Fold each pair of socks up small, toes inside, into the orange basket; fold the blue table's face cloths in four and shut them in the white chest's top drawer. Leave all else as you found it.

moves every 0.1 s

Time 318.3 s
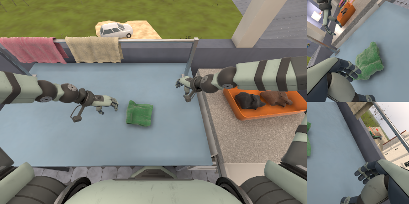C558 R532630353495599509453490588049t513509604i518570605m503570605r489571602e589539292 L442636327500600500407500464050t513492604i518429605m504430605r489429602e397532282 E500557

hold
R500500499
R499503500500497501500
R498505500501494502500
R497507500502491502500
R496508500502490502500
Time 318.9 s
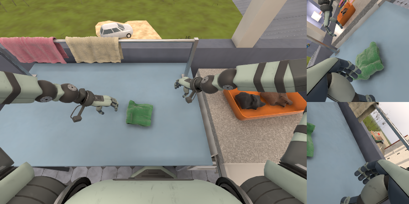C558 R531632353493599510446488583049t513509604i518570605m503570605r489571602e590542293 L442636327500600500407500464050t513492604i518429605m504430605r489429602e397532282 E500557

R495509500501489502500
R495509500502488503500
R494510501502487503500
R494511501502486503500
R494511501502486504500
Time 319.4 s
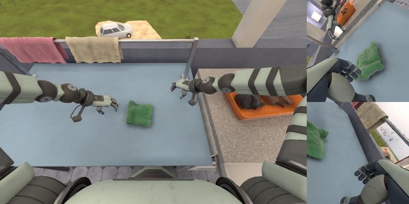C558 R528637354486598510429483569049t513509604i518570605m503570605r489571602e591548295 L442636327500600500407500464050t513492604i518429605m504430605r489429602e397532282 E500557

R494511501502486504500
R493512501502486503500
R493512501502485503500
R493512501502485504500
R493511501502486504500
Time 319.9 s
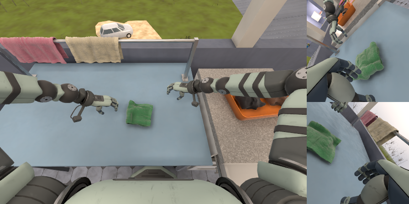C558 R524644355477597509415475547049t513509604i518570605m503570605r489571602e588557300 L442636327500600500407500464050t513492604i518429605m504430605r489429602e397532282 E500557

R494511501502486503500
R494511501502486503500
R494510501502487503500
R493509500502488503500
R494509500502489503500
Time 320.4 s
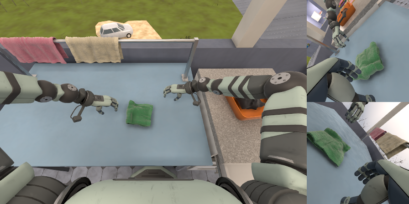C558 R520650356470595505408469523049t513509604i518570605m503570605r489571602e583566304 L442636326500600500407500464050t513492604i518429605m504430605r489429602e397532282 E500557

R495509501502490503500
R496507501502491502500
R496506500501492502500
R498503500501495501500
hold
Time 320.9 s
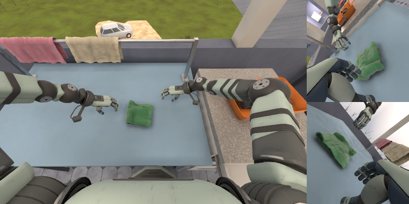C558 R518654357466594503406466508049t513509604i518570605m503570605r489571602e579574306 L442636326500600500407500464050t513492604i518429605m504430605r489429602e397532282 E500557

R501499499500500500500
R501499498
L502500499t500498500i500501500m500501500r500502500
R506497499500502500500 L509500499499502502500t500496500
R513494499500504499500 L516500500499504503500t500491500i500504500m500502500
R518492499500506499500 L522499500499505504500t500499500i500501500m500501500
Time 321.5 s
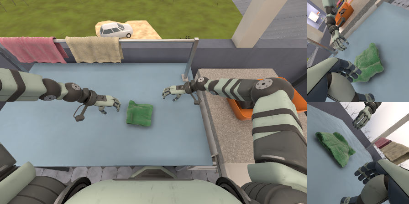C558 R521652357466594503407466511049t513509604i518570605m503570605r489571602e581572305 L446636327498600499406498467044t513488604i518431606m504431605r489430602e400531285 E500557

R520492498500506499500 L525500499499505504500t500502500
R520491498500506499500 L527501499499506505500
R520490498500507499500 L529501500499507505500
R520489499499508499500e516490489 L530502500499507505500
R521489499499508498500 L531502500499507505500e529501517
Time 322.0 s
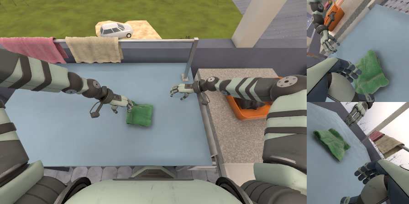C558 R531648357469595507408468523049t513509604i518570605m503570605r489571602e589566300 L460637327488599498403488478046t513489604i518431605m504431605r489431602e414529293 E500557

R520488498500508498500 L531503500498508506500
R518487497500508498500 L531504500498508506500
R516487498500509499500 L533505500499507508500
R515487498500510499500 L536507500500506510500
R515487497499511498500 L538511500499506512500
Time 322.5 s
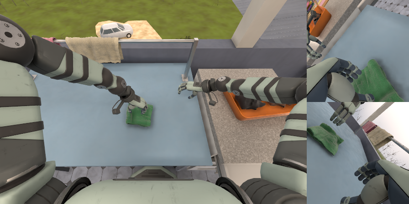C558 R541642356473596512412470538049t513509604i518570605m503570605r489571602e597559294 L477640328474597498404474492046t513490604i518431605m504431605r489431602e435530300 E500557

R513486497499511498500 L537514500499505513500
R511487497499511499500 L531516499500505513500
R509487498499511499500 L523518499500505512500
R508487498499511498500 L513519499500504508500
R506487498500511498500 L505520498500502505500
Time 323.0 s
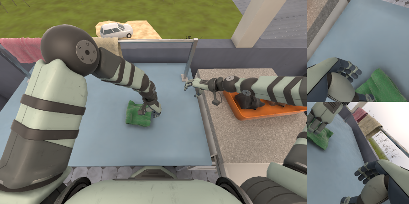C558 R547636356478596515421473556049t513509604i518570605m503570605r489571602e601552287 L490649328453589500411453501046t513490604i518431605m504431605r489431602e459537303 E500557

R505488497500510499500 L499521499
R504489497499508499500 L498522499
R504490498499507499500 L499522499
R503492498500507499500 L500520499
R501495498 L500512500
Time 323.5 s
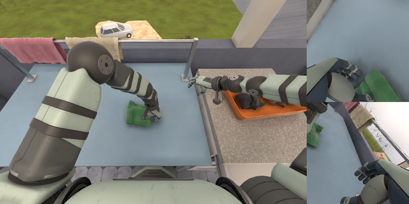C558 R550630355482597517431475568049t513509604i518570605m503570605r489571602e604548282 L491660328452588500412452501046t513490604i518431605m504431605r489431602e463547306 E500557

L499504499
hold
hold
hold
hold
R498498499 L498500499
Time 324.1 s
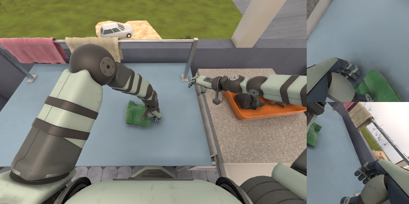C558 R550630355482597518431475568049t513509604i518570605m503570605r489571602e604547282 L491662328452588500412452501045t513490604i518431605m504431605r489431602e463548306 E500557

L497500500
R498498500
hold
hold
hold
L495500499t500497500i500503500m500503500r500503500
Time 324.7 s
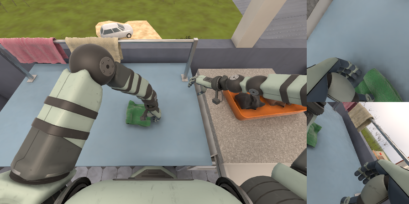C558 R549630355482597518431475568049t513509604i518570605m503570605r489571602e603547282 L490662328452588500412452501045t513489604i518432605m504431605r489431602e463548306 E500557

L492500499t500495500i500505500m500505500r500505500
L490499499t500495500i500505500m500505500r500505500
L491499499t500496500i500505500m500505500r500505500
L494500499t500496500i500505500m500505500r500505500
L497500499t500496500i500505500m500505500r500505500
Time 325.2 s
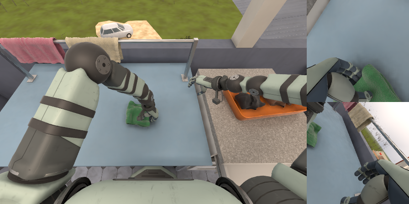C558 R550630355482597518431475568049t513509604i518570605m503570605r489571602e604547282 L487662328452588500412452501031t513483604i518439605m504439605r489438602e461547306 E500557

L498500499t500496500i500506500m500505500r500505500
L498500499t500496500i500506500m500505500r500505500
L497500499t500496500i500506500m500505500r500505500
L497500499t500496500i500506500m500505500r500505500
L498500499t500496500i500506500m500505500r500505500
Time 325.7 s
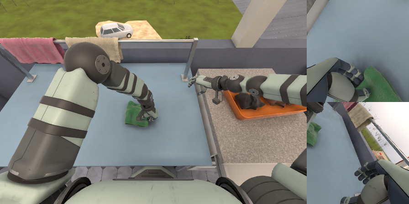C558 R550630355482597518431475568049t513509604i518570605m503570605r489571602e604547282 L486662328452588500412452501017t513477604i518448606m504447605r489446602e460547306 E500557

L498501499t500496500i500506500m500505500r500505500
Lt500496500i500506500m500505500r500505500
L498500499t500495500i500507500m500505500r500505500
L498500499t500495500i500507499m500505500r500505500
L497500499t500495500i500507498m500505500r500505500
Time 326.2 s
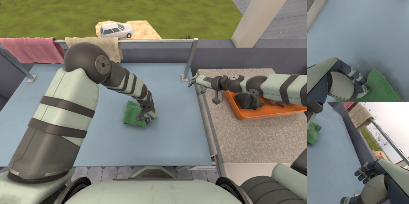C558 R550630355482597518431475568049t513509604i518570605m503570605r489571602e603547282 L485663328452588500412452501004t513472605i518457606m504455606r489454602e460547307 E500557

Lt500495500i500506498m500506500r500505500
L498500499t500493500m500506500r500505500
Lt500492499m500505499r500505500
Lt500489496i499505498r500504500
L499500499t502473489i497514494m501508495r500503500
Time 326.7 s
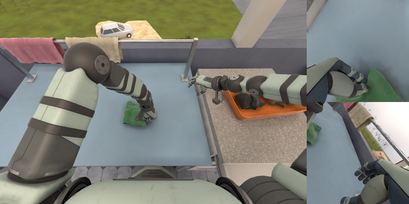C558 R550630355482597518431475568049t513509604i518570605m503570605r489571602e603547282 L485663328452588500412452501000t513470606i519458605m503459606r489461602e460547307 E500557

Lt505462479i496521489m501512493
Lt505459475i496523487m501513492
Lt505459475m500513492
Li496524486
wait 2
L498495499500500499500
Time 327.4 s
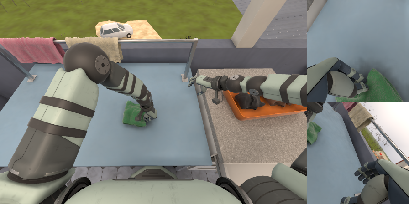C558 R550630355482597518431475568049t513509604i518570605m503570605r489571602e604547282 L485663328452588500412452501000t513469605i518458605m503462605r489462602e460547307 E500557

L498489499500500498500
L497486499500501498500
L496485499501501498500
L494484499501500497500
L493483499500500496500e483489498
